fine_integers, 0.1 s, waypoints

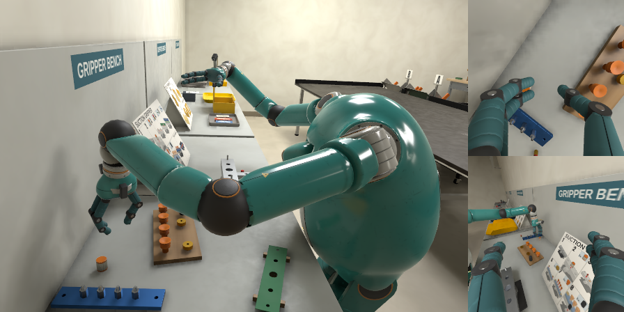R 523 -285 379, 24 96 -13, 97 -24 3, 126, tips 0 -75 146, 12 74 147, -12 74 147. L 586 272 100, 15 -11 -98, -64 -77 -1, 36, tips 0 27 146, 12 -26 146, -12 -26 146. Base. Camera 218 884 536, 13 -93 -35, -99 -16 5
52313,-28523,37870,-14792,-11958,-13361,12610,0,-7489,14558,1152,7363,14674,-1151,7363,14674,58583,27179,10004,28942,-10545,2755,3616,0,2715,14575,1151,-2611,14645,-1152,-2611,14645,0,0,0

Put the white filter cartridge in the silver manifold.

52325,-28507,37916,-14808,-11976,-13376,12610,0,-7487,14559,1151,7360,14675,-1151,7360,14675,60025,30629,8070,29346,-11020,749,3662,0,2746,14582,1152,-2615,14677,-1152,-2615,14677,-90,-3,1
